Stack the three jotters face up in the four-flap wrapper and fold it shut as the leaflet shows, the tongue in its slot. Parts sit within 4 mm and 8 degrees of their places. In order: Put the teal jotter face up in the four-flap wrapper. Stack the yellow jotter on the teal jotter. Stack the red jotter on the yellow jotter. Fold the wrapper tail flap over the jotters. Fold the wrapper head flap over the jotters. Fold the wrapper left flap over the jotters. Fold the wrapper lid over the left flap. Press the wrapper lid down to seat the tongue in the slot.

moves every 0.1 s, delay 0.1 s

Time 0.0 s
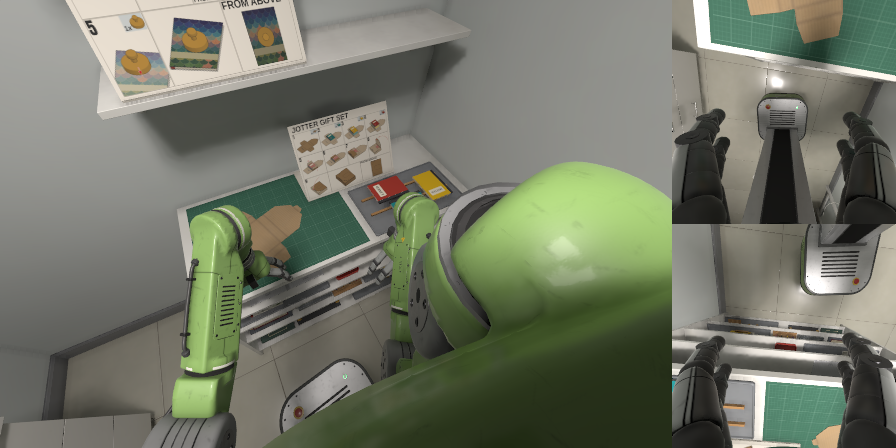C555 R544675333500600500416500445126t518426647i518574647m482574647r482426647e534636260 L453654307500600500584500555126t518574647i518426647m482426647r482574647e452614234

R500499499 L500499499
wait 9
R500503499 L500503498
R500509499e500510500 L500509498e500510499
R500515499e500517500 L500515499e500517500
R500517498e500519499 L500517499e500518500
R500513499e500513499 L500513499e500513500
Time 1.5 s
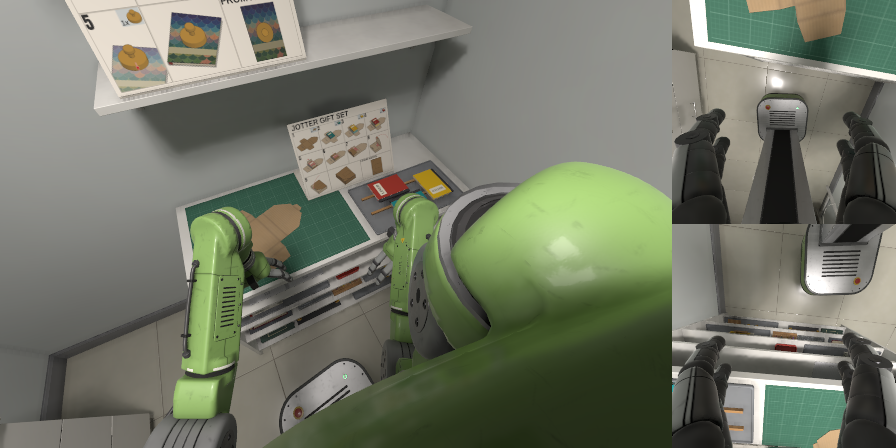C555 R544675333500600500416500445126t518426647i518574647m482574647r482426647e534636261 L453655307500600500584500555126t518574647i518426647m482426647r482574647e452615234

Re500507500 L500506499
hold
hold
hold
B503498498
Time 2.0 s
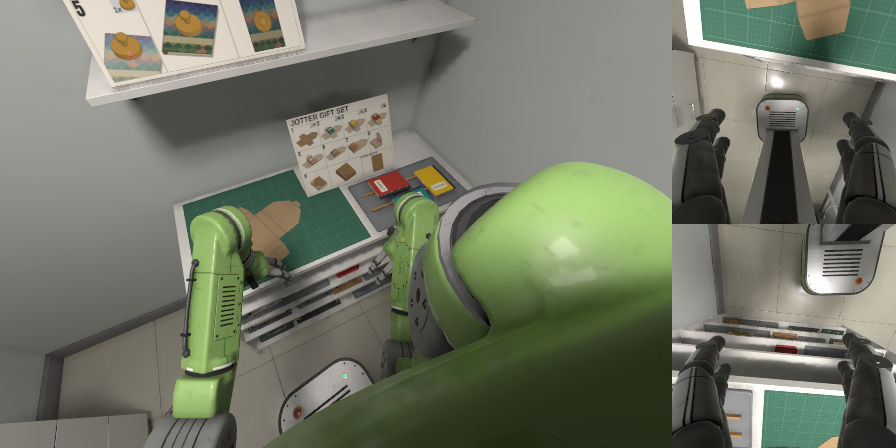C555 R544675333500600500416500445126t518426647i518574647m482574647r482426647e534636260 L453654307500600500584500555126t518574647i518426647m482426647r482574647e452614234

B512491494
R500500500 B524482489
B535474485
B542469481
B547465478
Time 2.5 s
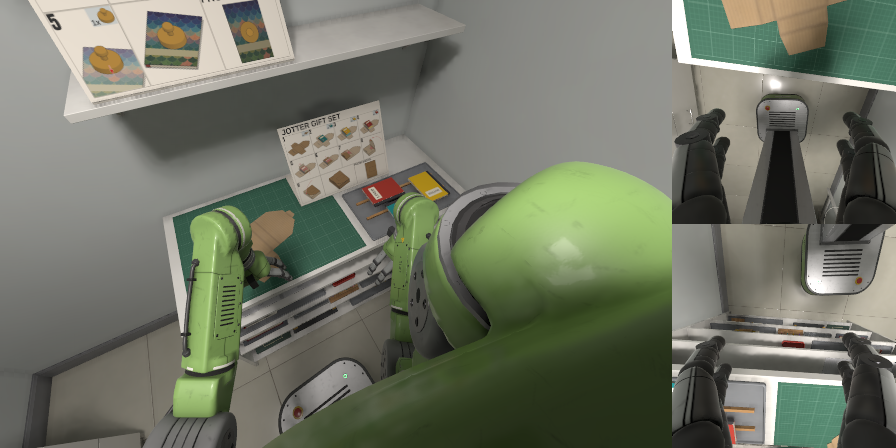C554 R544674335500600501416500445126t518426647i518574647m482574647r482426647e534636261 L453654309500600501584500555126t518574647i518426647m482426647r482574647e452615234

B547465478
B544467480
B538471482
B529478486
B518487491
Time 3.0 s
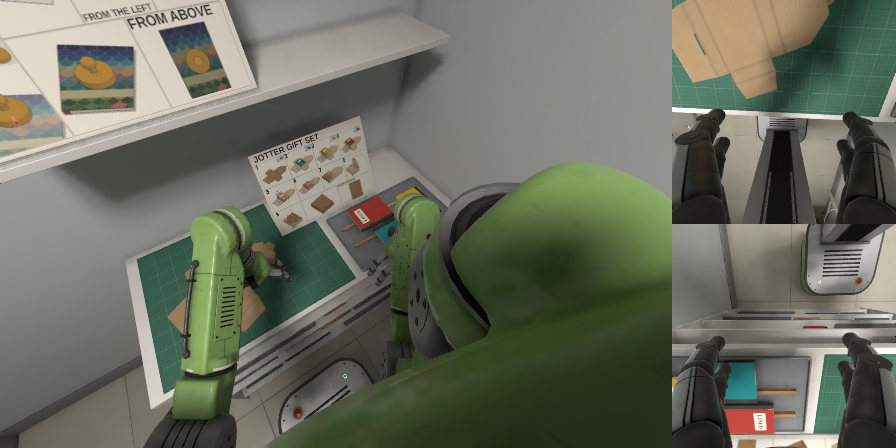C555 R544675332500600500416500445126t518426647i518574647m482574647r482426647e533636256 L453654306500600499584500555126t518574647i518426647m482426647r482574647e452614229

B507495496
hold
hold
hold
hold
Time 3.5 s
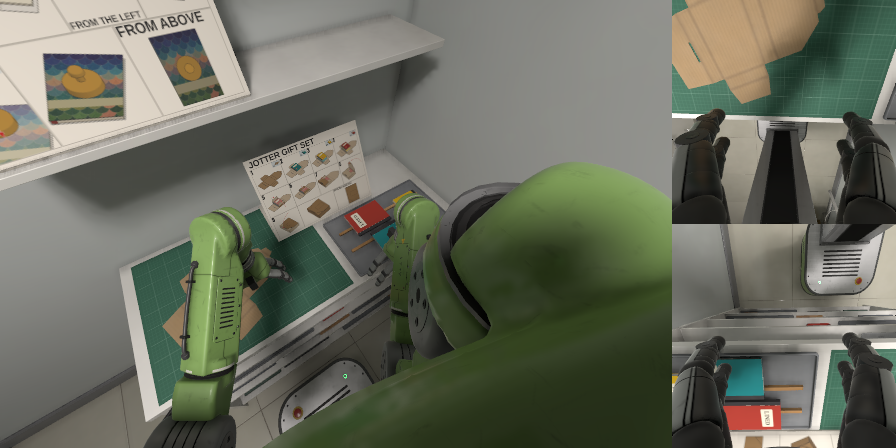C555 R544674333500600500416500445126t518426647i518574647m482574647r482426647e534636261 L453654307500600500584500555126t518574647i518426647m482426647r482574647e452615234

hold
hold
hold
hold
hold
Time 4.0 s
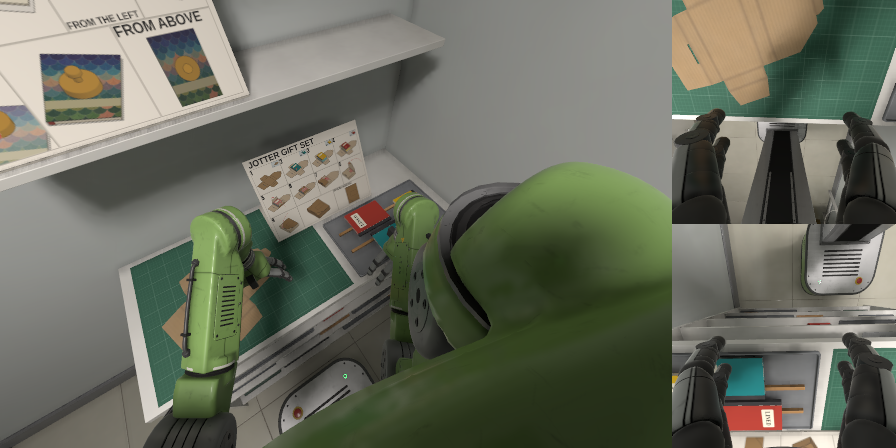C555 R544675333500600500416500445126t518426647i518574647m482574647r482426647e534636260 L453654307500600500584500555126t518574647i518426647m482426647r482574647e452614233

hold
hold
hold
hold
hold
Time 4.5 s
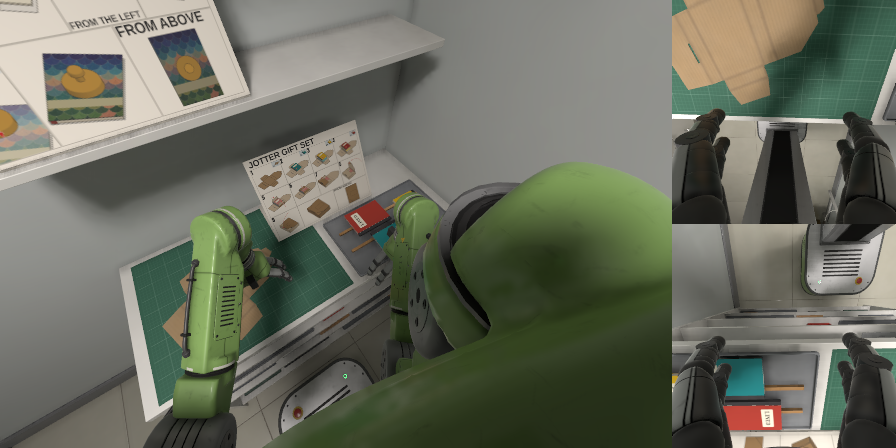C555 R544675333500600500416500445126t518426647i518574647m482574647r482426647e534636260 L453654307500600500584500555126t518574647i518426647m482426647r482574647e452615234

hold
hold
hold
R500500500500499500500 L498500498500499500500t500499500i500501500m500501500r500499500
R502500505500494500500t500506500i500494500m500494500r500506500 L489503494500492500500t500494500i500506500m500506500r500494500
R504501511501488500500t500509500i500492500m500492500r500508500e501497509 L478506488500483500500t500488500i500512500m500512500r500488500
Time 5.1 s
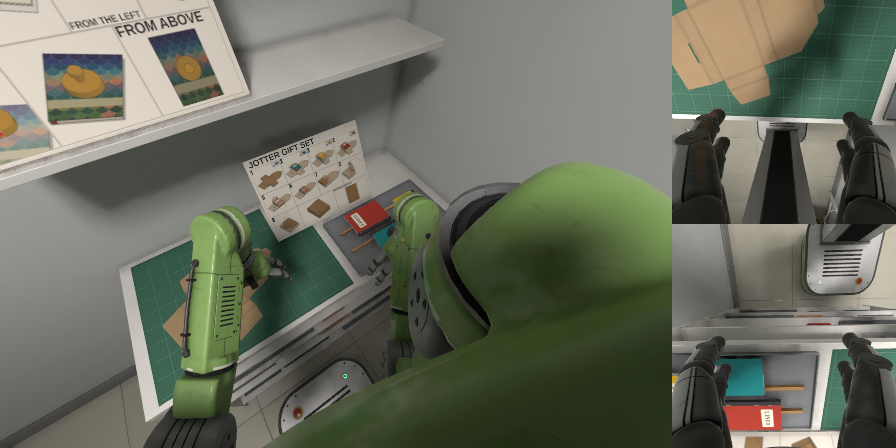C555 R544675333500600500417500445126t518426647i518574647m482574647r482426647e534636261 L452654307500600500583500555126t518574647i518426647m482426647r482574647e452615234

R506502517501481499500t500509503i500486504m500486504r500514504e502496514 L466510482500474500500t500489500i500511500m500511500r500489500
R507502523502475499500t500499500i500500499m500500499r500500499e503497519 L457512477500467500500t500491500i500511500m500511500r500489500
R509503526502471499500t500500499i500499499m500499499r500501499 L453514475500464500500t500494500i500504500m500504500r500496500
R510503528502469499500 L453514476500464501500t500496500i500504500m500504500r500496500e497509486
R510503529503468499500t500503499i500499499m500499499r500501499 L453514476499464501500t500498501i500513501m500513501r500487501e497507489
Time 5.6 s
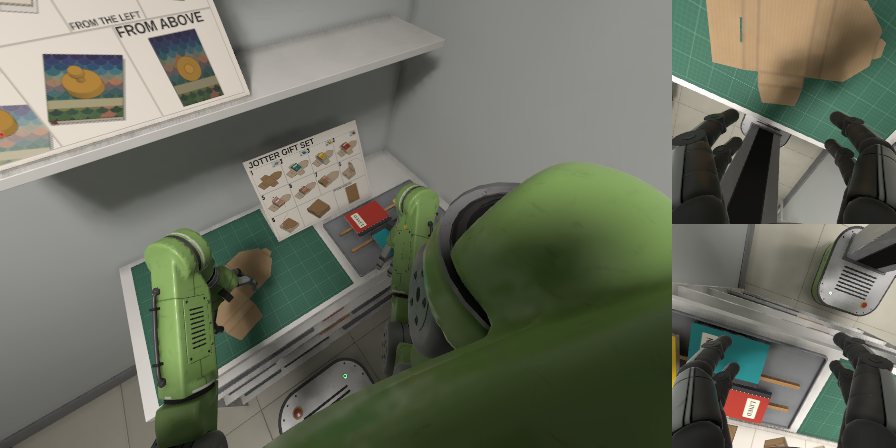C555 R548677344501600501444501417115t518433648i518564648m482564648r482436648e535635270 L434660298501600500546499589100t518558647i518442647m482442647r482558647e450621226

R510504529503468499500t500514502i500480502m500480502r500520502 L453513475499464501500t500504500i500501500m500501500r500499500
R510504528503468499500t500501500i500500499m500500499r500500499 L453513475499463501500t500500499i500500499m500500499r500499500
R510503528503469500500i500504499m500504499r500496499 L453514475500463501500t500498499i500495499m500495499r500505499
R510503528503469500500 L452514476500463501500
R510503528503469500500 L452513476499464501500t500499500
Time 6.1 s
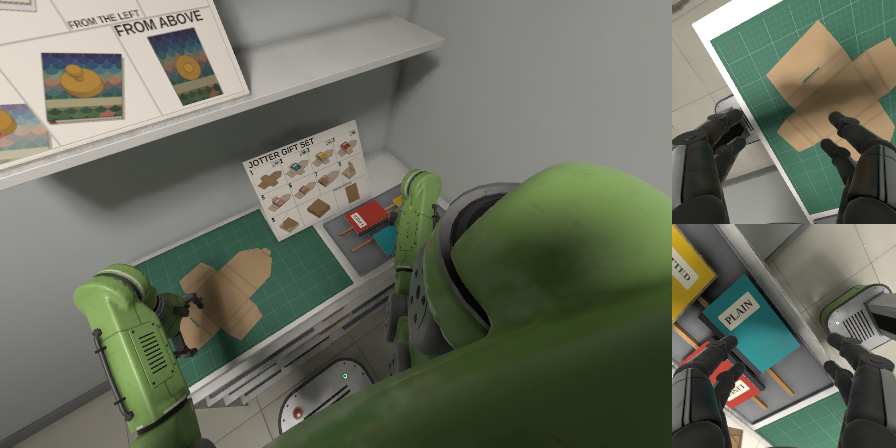C555 R553679360499600505501505400105t518438647i518559647m482559647r482441647e538633283 L408667285501600500479500598095t518557647i518445647m482445647r482554647e447626222

R509503526503471500500 L453513476499465501500
R509503523502474500500i500501500m500501500r500499500 L456513477500466501500
R507501517502481500500 L465509482500473501500
R504500510502488500500 L477506487500482501500
R502500504501494500500 L488503492499491501500
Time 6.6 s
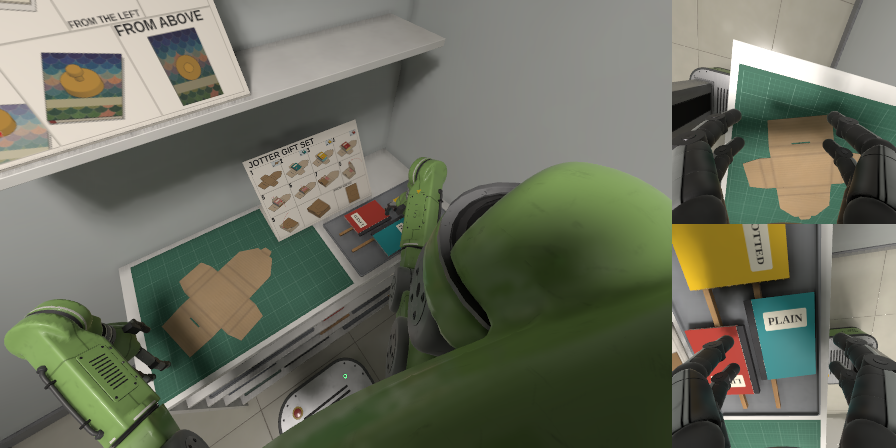C555 R558681373496600507548508413111t518436647i518563647m482563647r482437647e542630295 L384674273501600500426500567096t518556647i518444647m482444647r482556647e441630224

R501499500501498500500 L495500496499496501500
R501499499
hold
L500500500
hold
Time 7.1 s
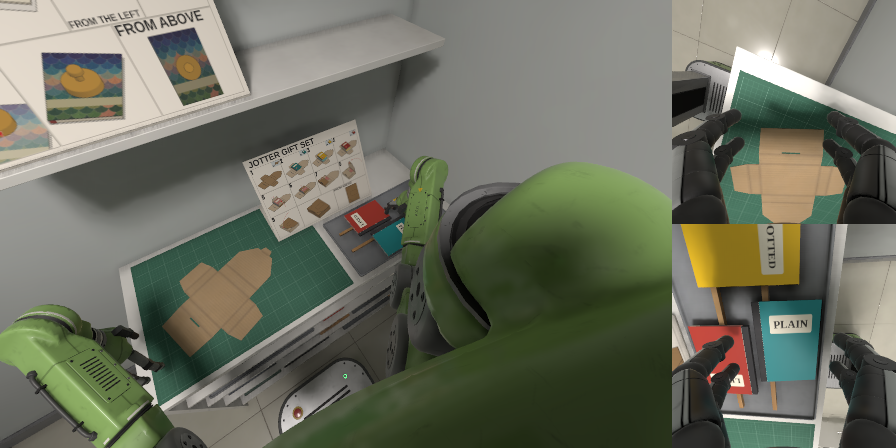C555 R558681375496600507553509416111t518436647i518564647m482564647r482437647e542630296 L381675271500600500420500560096t518556647i518444647m482444647r482556647e439631225

hold
hold
R500499498 L501499498
R500498498
hold
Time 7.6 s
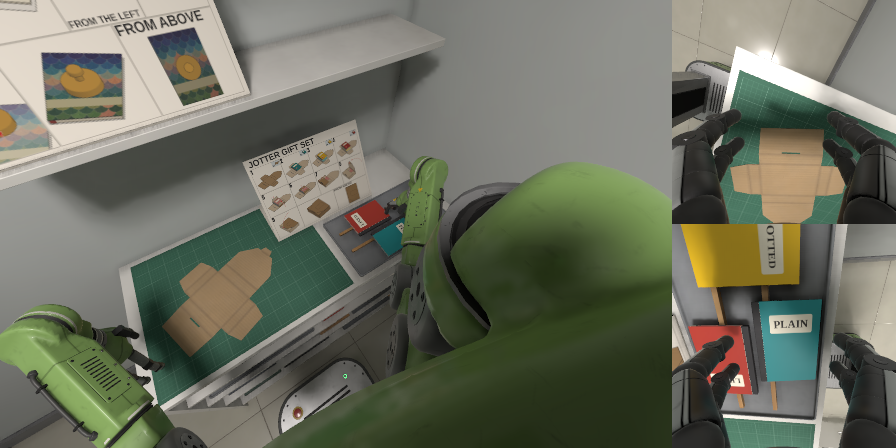C555 R558681375496600507553509416111t518436647i518564647m482564647r482437647e542630296 L381675271500600499420500560096t518556647i518444647m482444647r482556647e439631225

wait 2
Rt500498500i500502500m500502500r500498500
Rt500488497i500512497m500512497r500488497
Rt500475490i500526491m500526491r500474491
Rt500470484i500533484m500533484r500467484
Rt500476484i500526485m500526485r500474485
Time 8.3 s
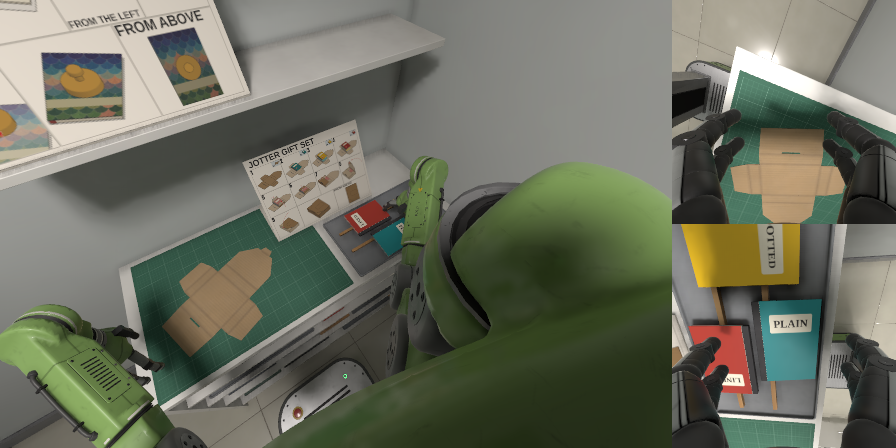C555 R558681375496600507553509416126t518417640i518582642m482582642r482418642e542630296 L381675271500600499420500560096t518556647i518444647m482444647r482556647e439631225

hold
hold
Rm500502498r500498498
Ri500501499
R500500498500505500500t500506505i500494504m500494504r500506504
R500500497499513501500t500511509i500488507m500488507r500512507
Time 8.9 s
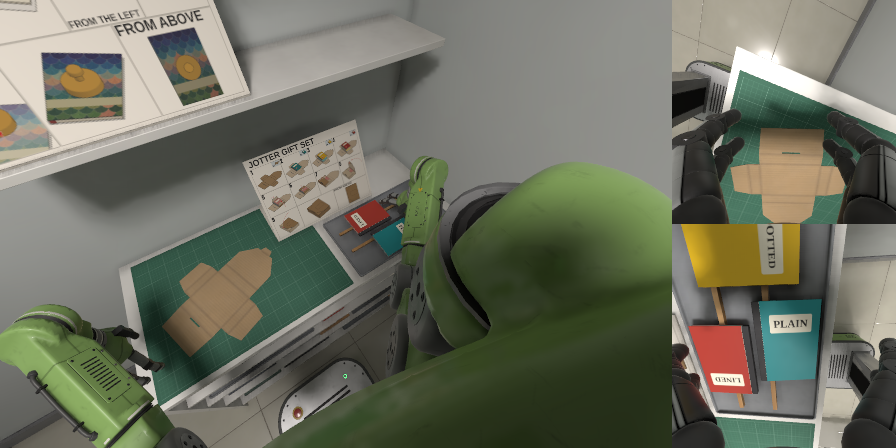C555 R558681375496600507553509416126t518399627i518602629m482602629r482398629e542630296 L381675271500600499420500560096t518556647i518444647m482444647r482556647e439631225

R499500496498524502500t500511509i500487508m500487508r500513508
R499500495498534502500t500506505i500489507m500489507r500511507
R499501495497540502500t500505503i500496502m500495503r500504503
R499501495497541503500t500501500m500499500r500501500
R499501494498542503500t500508504i500488505m500489505r500511505
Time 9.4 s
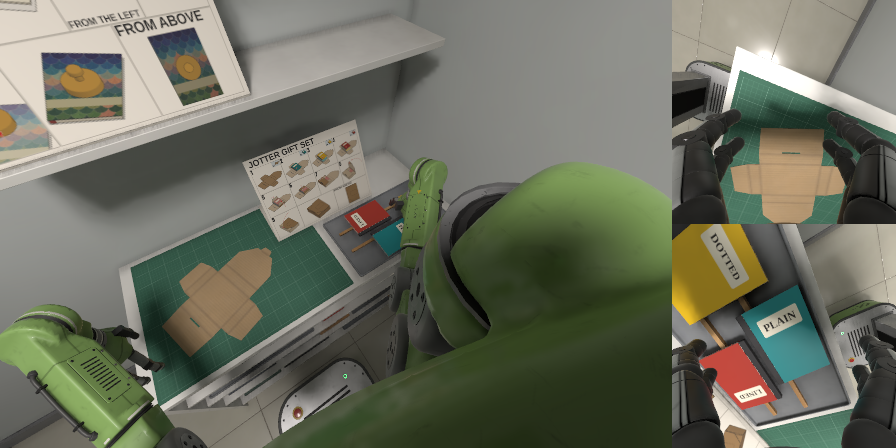C555 R558681373496600506505506400126t518411637i518587638m482587638r482413638e542632295 L381675271500600499420500560096t518556647i518444647m482444647r482556647e439631225

R499501494499542504500t500500501i500500501m500500501r500502502
R499501494500541504500t500503502i500495503m500495503r500506503
R499501494500541504500t500516506i500476508m500475508r500525508
R500501495500535503500t500503502i500497502m500496502r500504502
R500501496500525502500t500495498i500509496m500509496r500490496
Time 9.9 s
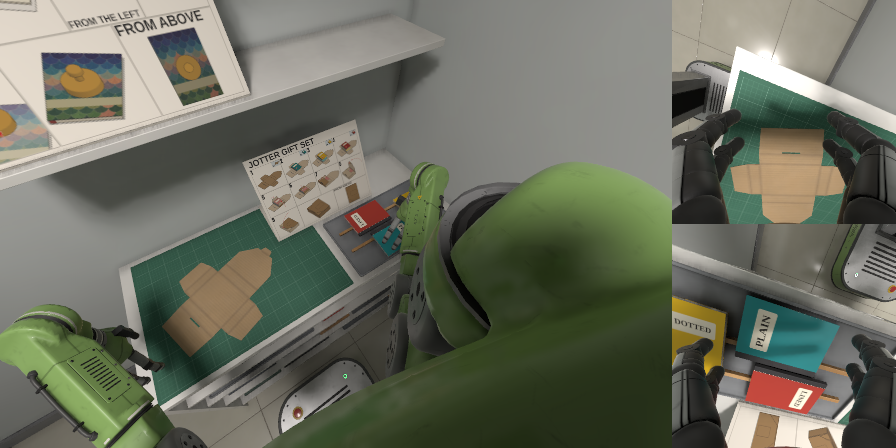C555 R557682371494600508439503421126t518416640i518581641m482581641r482420642e541635292 L381675271500600499420500560096t518556647i518444647m482444647r482556647e439631225

R500500497500515501500i500515494m500516494
R500500498500507501500t500496498r500491496
hold
hold
R500499499
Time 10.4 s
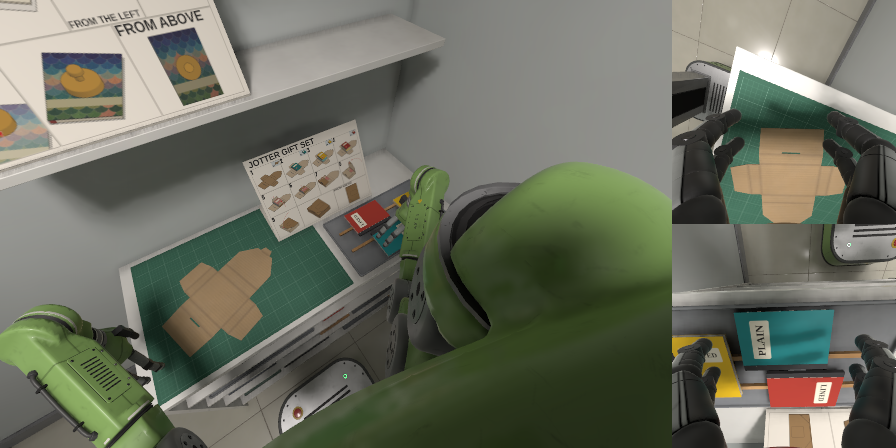C555 R557683370494599510416500446126t518415640i518584640m482585640r482415640e541637291 L381675271500600499420500560096t518556647i518444647m482444647r482556647e439631225

hold
hold
R499508501
R497518503
R496526504
R497528504
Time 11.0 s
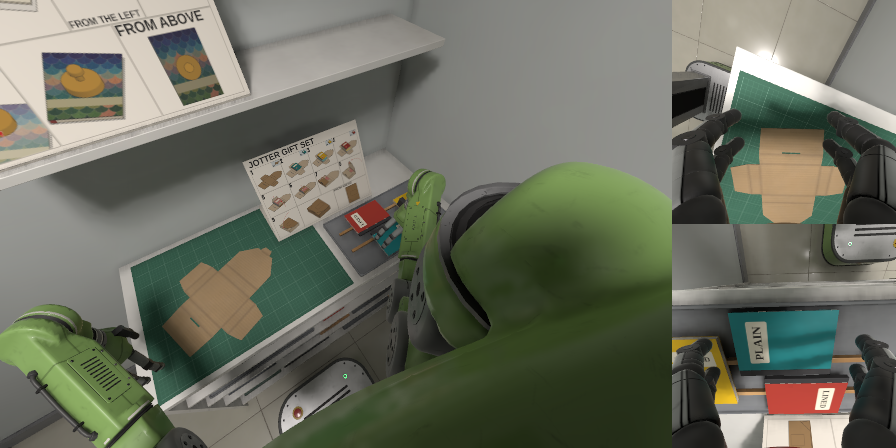C555 R556688371494599509416500446126t518415640i518585640m482585640r482415640e541638291 L381675271500600500420500560096t518556647i518444647m482444647r482556647e439631225

R498524502
R498516501
R499508499
hold
R500499499500500500500
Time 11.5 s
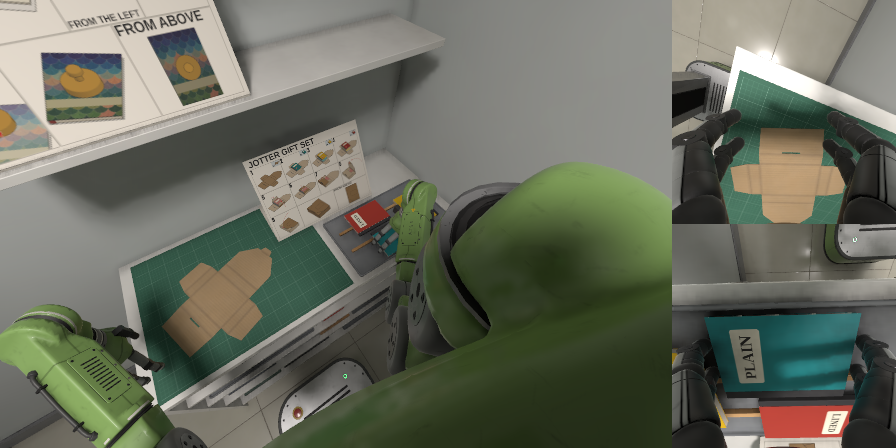C555 R555698372494599509416500446126t518415640i518585640m482585640r482415640e541640291 L381675271500600499420500560096t518556647i518444647m482444647r482556647e439631225

hold
hold
Rt500504503i500498502m500497502r500503502
Rt500506504i500496503m500494503r500505503
Ri500495503m500494503r500505503
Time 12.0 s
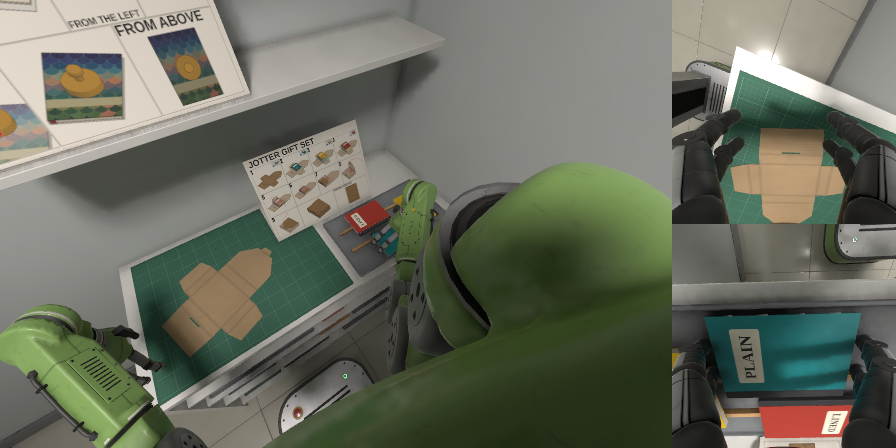C555 R555698372494599509416500446126t518417641i518584641m482584641r482417641e541640291 L381675271500600499420500560096t518556647i518444647m482444647r482556647e439631225

Rt500500499i500494503m500498501r500505503
Rt500504501i500492503m500493503r500507503
Rt500510504i500484506m500485506r500515506
Rt500515506i500478508m500478508r500523508
Ri500479507m500479507r500523507
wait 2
R500498499i500479507
R500489499
R499478498500499500500
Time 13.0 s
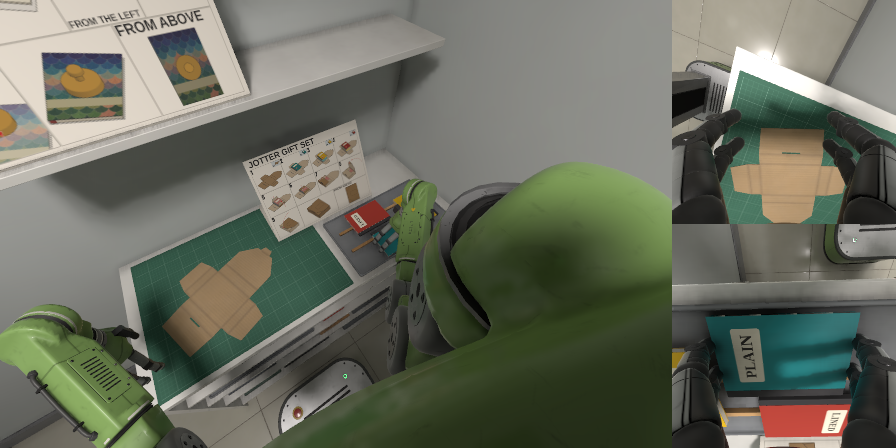C555 R555697372494599509416500446126t518420643i518580643m482580643r482420643e541640291 L381675271500600499420500560096t518556647i518444647m482444647r482556647e439631225

R489469493500495500500
R477467487500490500500
R462478480499484500500
R450492473499479499500
R445499471499476499500
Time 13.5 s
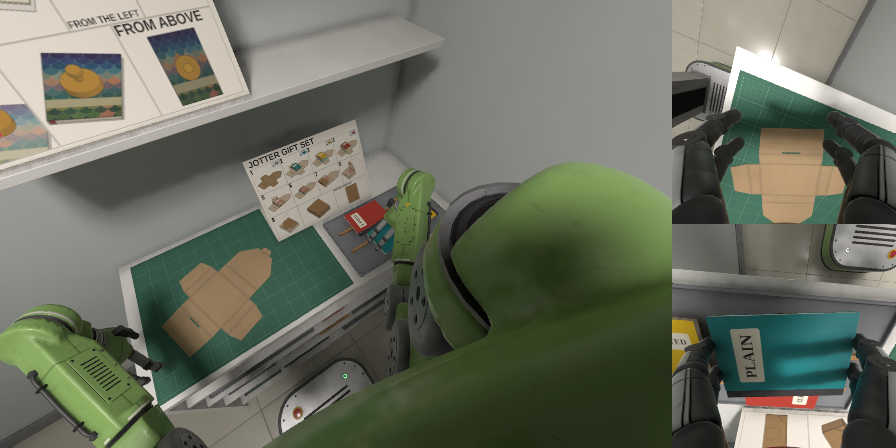C555 R545684367493599508424500435126t518420643i518580643m482580643r482420643e538638287 L381675271500600499420500560096t518556647i518444647m482444647r482556647e439631225

R444500471499476500500
R444501472499477500500
R445501473498477499500
R444501474498476499500
R443501475499477500500
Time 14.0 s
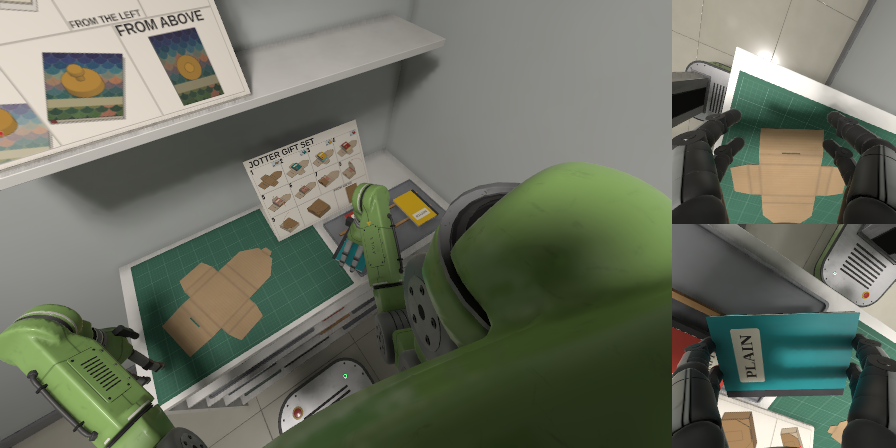C555 R515685352494600504459501409126t518420643i518580643m482580643r482420643e534638276 L381675271500600499420500560096t518556647i518444647m482444647r482556647e440631225

R443501475500477500500
R443500475500477500500
R442500476499478500500
R441500478499478500500
R442500479499478500500
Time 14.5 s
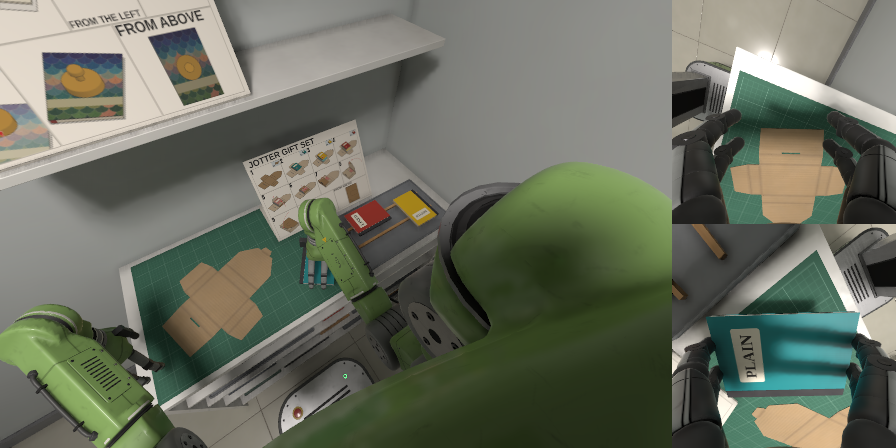C555 R488685340496600501497501400126t518420643i518580643m482580643r482420643e530638277 L381675271500600499420500560096t518556647i518444647m482444647r482556647e440631225

R442500479500478500500
R441500480500478501500
R441500480500479501500
R441499481500479500500
R440499481501479500500
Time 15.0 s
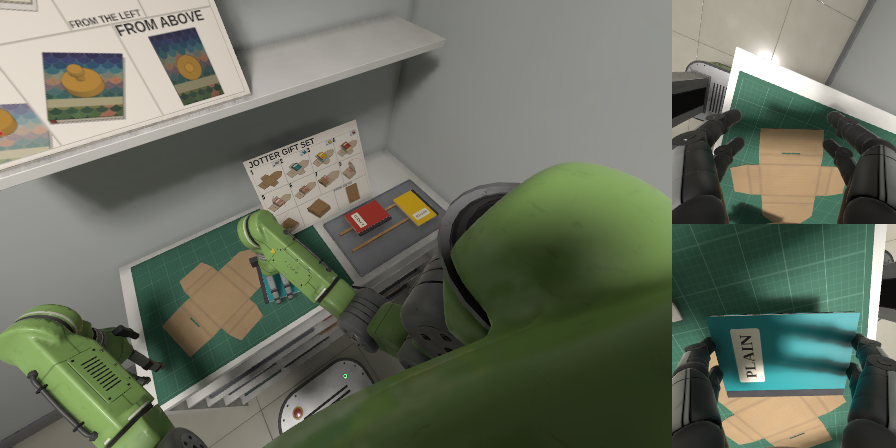C555 R452686328498600499541500409126t518420643i518580643m482580643r482420643e515636284 L381675271500600499420500560096t518556647i518444647m482444647r482556647e440631225

R440499482501479500500
R441500483500479501500t500514505i500480507
R444503484500480501500
R451507485501483501500
R469511490501489501500
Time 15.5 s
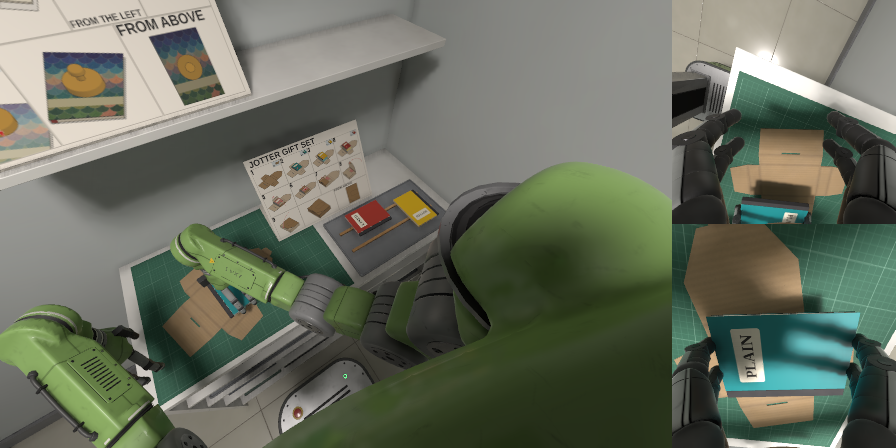C555 R421688319501600499572499431126t518420643i518580643m482580643r482420643e491627288 L381675271500600499420500560096t518556647i518444647m482444647r482556647e440631225

R486513495500495502500
R496509498
hold
hold
hold
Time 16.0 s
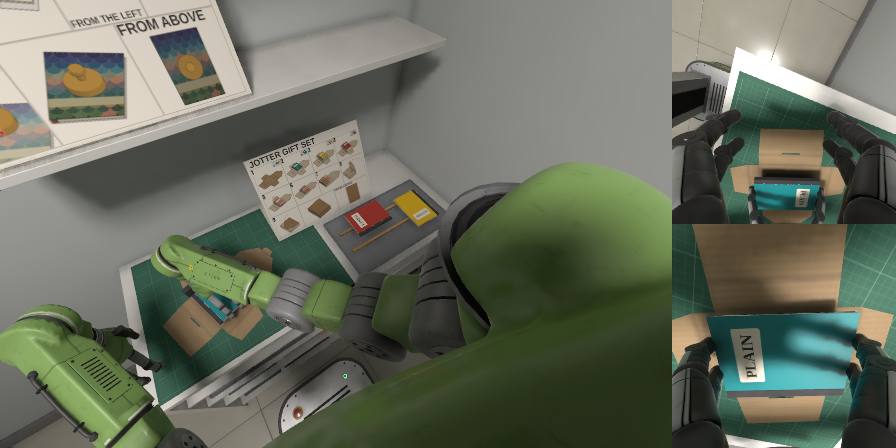C555 R412693316500600500579499439126t518420643i518580643m482580643r482420643e483623289 L381675271500600500420500560096t518556647i518444647m482444647r482556647e440631225

hold
hold
R501499500
R502499501
R503499501
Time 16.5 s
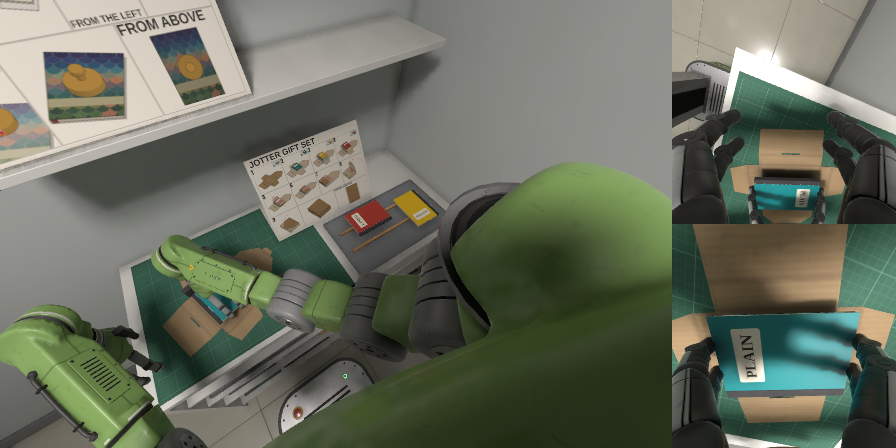C555 R412693317500600500579500439126t518420643i518580643m482580643r482420643e484623289 L381675271500600500420500560096t518556647i518444647m482444647r482556647e440631225

hold
hold
hold
R498506501501499500500
R495513502502499499500
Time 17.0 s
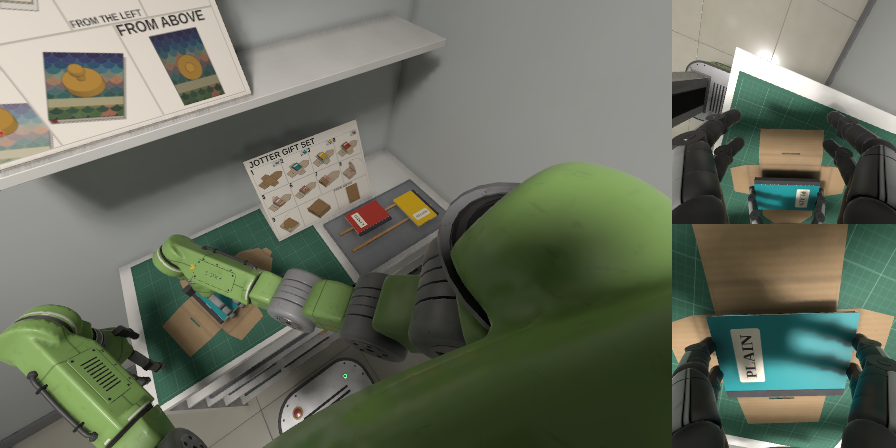C555 R412693317500600500579500439126t518420643i518580643m482580643r482420643e484623289 L381675271500600500420500560096t518556647i518444647m482444647r482556647e440631225

R496513501
R499509500
R501504499
hold
hold
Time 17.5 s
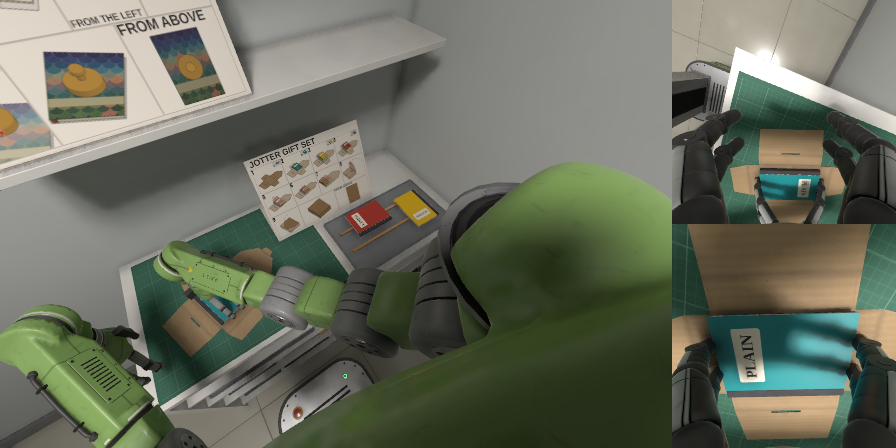C555 R410699317501600501580500440126t518420643i518580643m482580643r482420643e481622289 L382675271500600500420500560096t518556647i518444647m482444647r482556647e441631225

R502499500
Rt500511504i500486505m500484506r500516506
R501500500t500504501i500495502m500495502r500505502
Rt500499500i500501500m500501500r500499500
Rt500498499i500501499m500501499r500499499
Rt500498499i500501499m500501499r500498499
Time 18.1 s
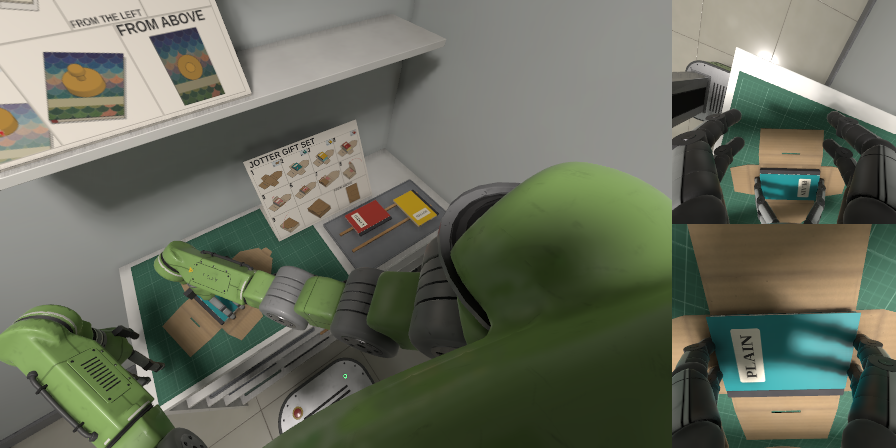C555 R410699318501600501580500440126t518419642i518582642m482582642r482419642e481622290 L381675271500600500420500560096t518556647i518444647m482444647r482556647e440631225

Rt500498498i500502498m500502498r500498498
Rt500496497i500504497m500504497r500496497
Rt500496497m500503498
Ri500503498
Rm500501499r500498499
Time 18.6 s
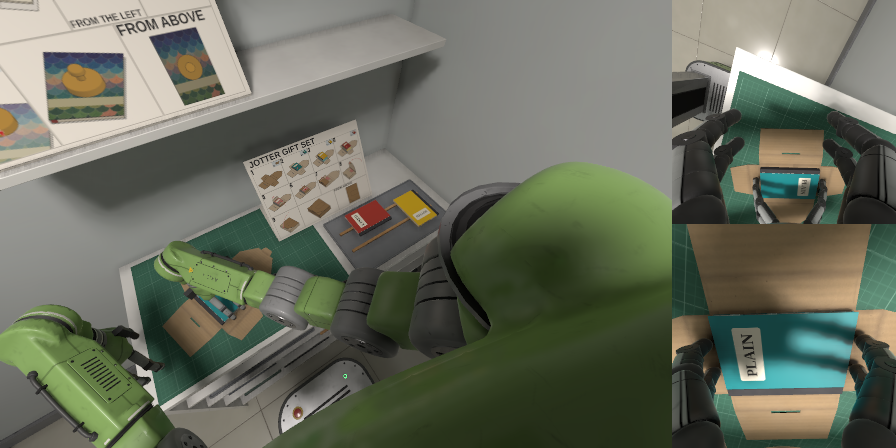C555 R410699318501600501580500440126t518415639i518585639m482585639r482415639e481622290 L381675271500600500420500560096t518556647i518444647m482444647r482556647e440631225

R502498500
R502493500m500501500
R502488499m500501500
R501486499
R501488500
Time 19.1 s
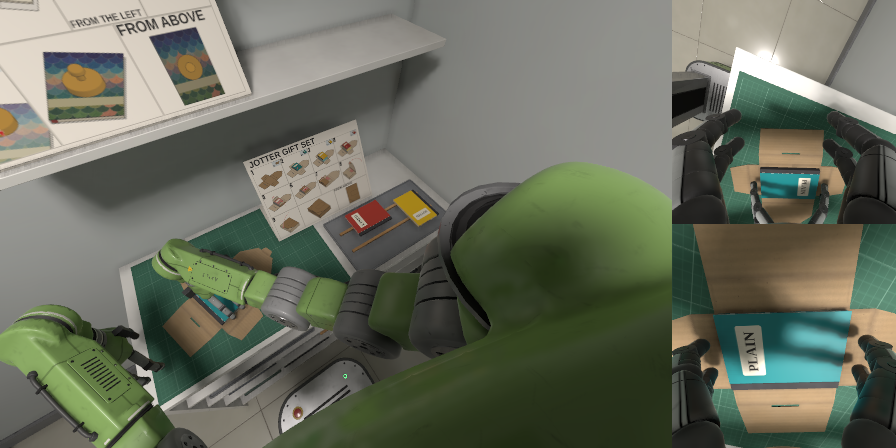C555 R410696317501600501580500440126t518413638i518587638m482587639r482413639e481622289 L381675271500600500420500560096t518556647i518444647m482444647r482556647e440631225

R501493500
hold
hold
hold
R502488500t500504503i500496503m500495503r500504503
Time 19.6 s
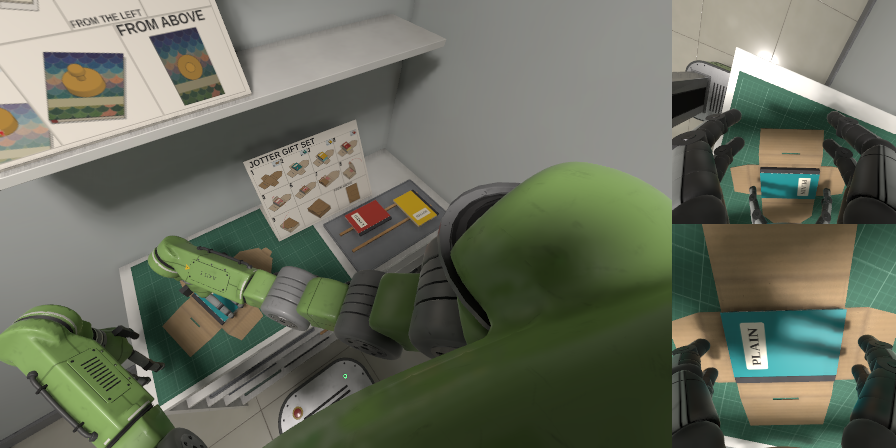C555 R410693318501600501580500440126t518413638i518587638m482587639r482413639e481622289 L381675271500600500420500560096t518556647i518444647m482444647r482556647e440631225

R505477501500501500500t500509507i500490507m500489507r500510507
R521476508500506500500t500510507i500489507m500489507r500511507
R539482516500511500500t500511505i500488505m500489505r500512505
R551489521500515500500t500510503i500487503m500488503r500513503
R557495524499517500500t500507501m500491501r500509501
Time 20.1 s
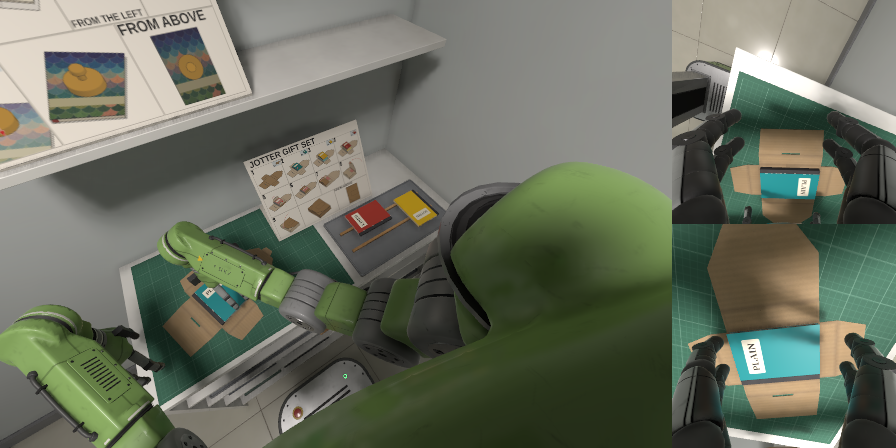C555 R418684321500600502574501433126t518425646i518576645m482575645r482424645e489625289 L382675271500600500420500560096t518556647i518444647m482444647r482556647e441631225

R559499525499518499500
R559500525500518499500i500499500m500499500r500501500
R558499525500518499500t500499502i500492502m500492502r500508502
R558499525500518499500t500499500i500500499m500500499r500499500
R558499525500518498500t500503500i500497501m500496501r500504501
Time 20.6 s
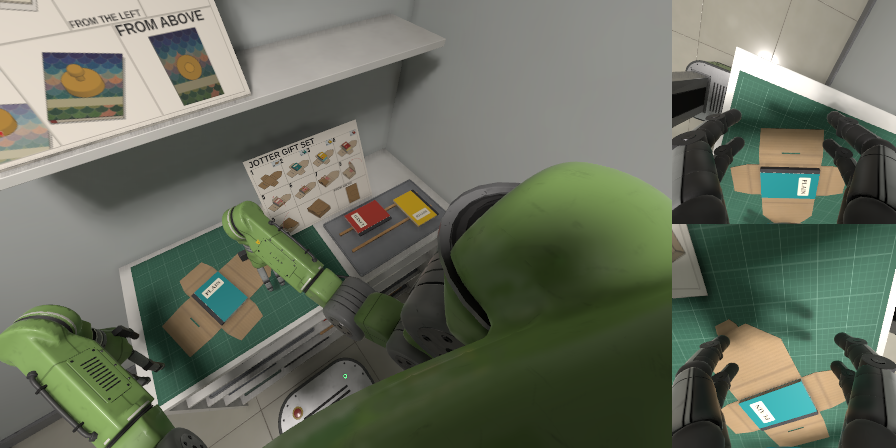C555 R452683336499600501546501411117t518431648i518563648m482563648r482437648e510633288 L381675271500600500420500560096t518556647i518444647m482444647r482556647e440631225

R558500526500518498500t500509501i500490502m500490502r500511502
R558500526500518499500t500501499i500503499m500503499r500498499
R558499527500518499500t500499499m500506499
R558499527500518499500m500508498r500492498
R557499527500518499500r500496499
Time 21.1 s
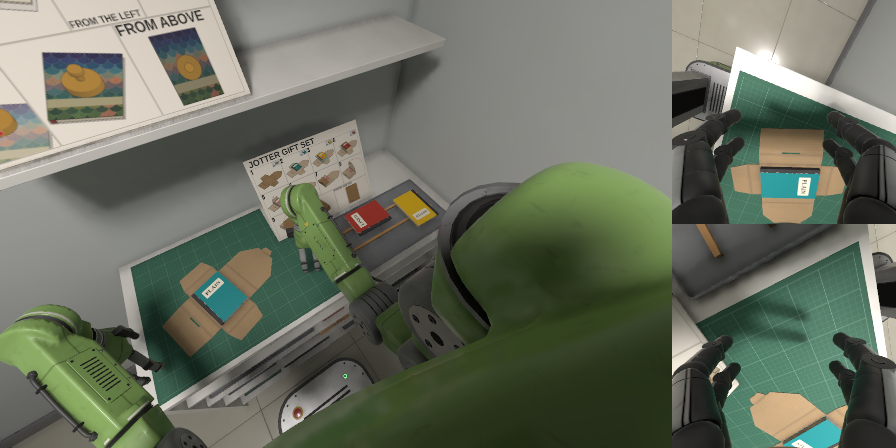C555 R482682350500600500513500401114t518434647i518565647m482565647r482436647e523635286 L381675271500600500420500560096t518556647i518444647m482444647r482556647e440631225

R557499527500518499500i500501500
R557499528500518499500
R557499528501519499500
R557499528501519499500
R557498528500518499500
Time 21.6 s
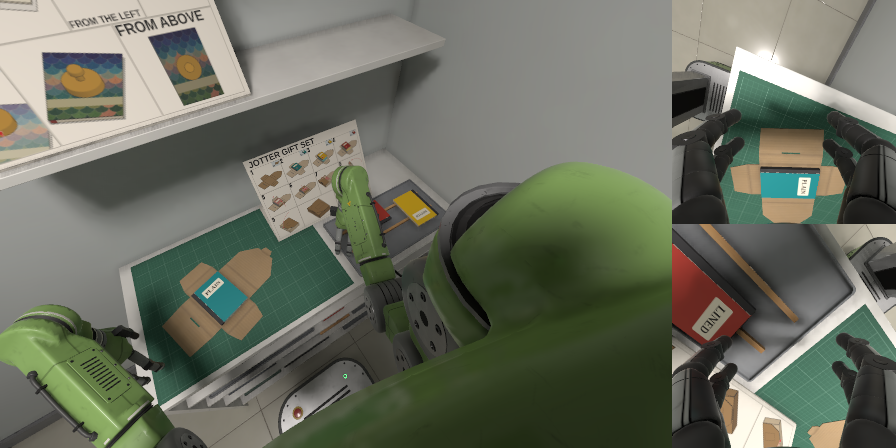C555 R513682365500600500479500402117t518434647i518566647m482567646r482434647e530635290 L381675271500600500420500560096t518556647i518444647m482444647r482556647e440631225

R557498529500518499500
R557499529501519499500
R556498529501519499500
R556498530500519499500
R556498530500519499500
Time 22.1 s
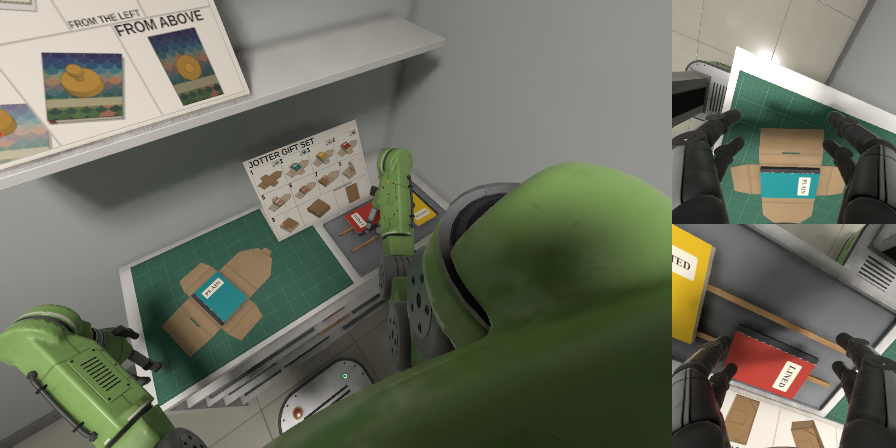C555 R543681381500600499447499415117t518434647i518566647m482567646r482434647e537632303 L381675271500600500420500560096t518556647i518444647m482444647r482556647e440631225

R556498530501519499500
R555498530501518499500
R553498529501518499500
R548497525501517499500
R536497519502512499500
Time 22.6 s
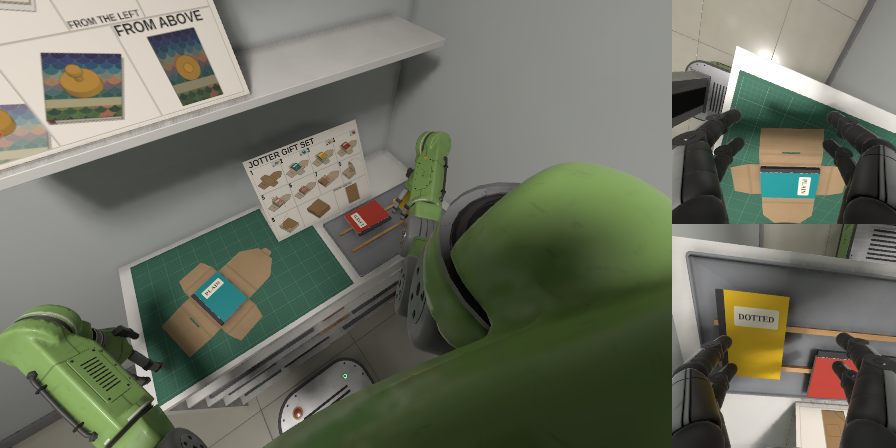C555 R572681397500600498421499438117t518434647i518566647m482567646r482434647e549622322 L381675271500600500420500560096t518556647i518444647m482444647r482556647e439631224

R522498512502508499500
R511498505
hold
R501499499
R500499499
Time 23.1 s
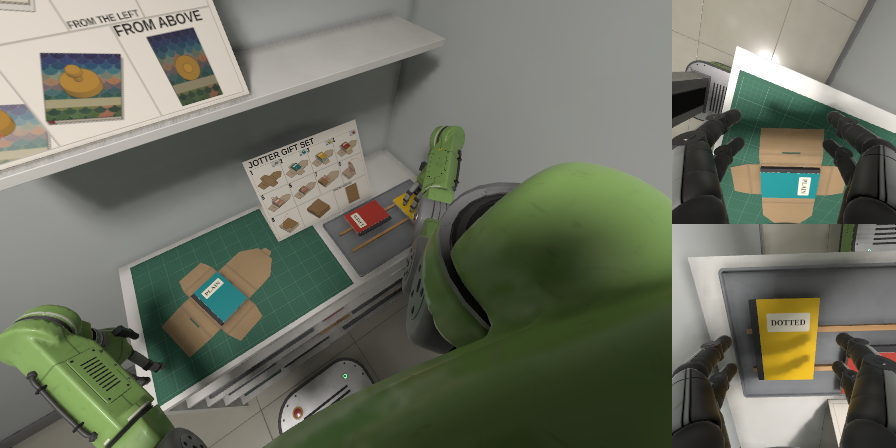C555 R580680402500600500416500446117t518434647i518566647m482567646r482434647e555616328 L381675271500600500420500560096t518556647i518444647m482444647r482556647e439631225

hold
hold
hold
hold
R499498497
R498498497
